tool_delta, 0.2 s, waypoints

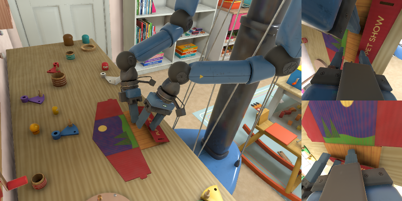R -25 545 590, 19 88 -44, -37 47 80, 0. L 19 519 535, -43 88 -18, 81 47 35, 51. Camera 560, 4 61 79, 100 -7 0

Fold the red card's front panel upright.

R497505507499499500500 L500499507500500500499
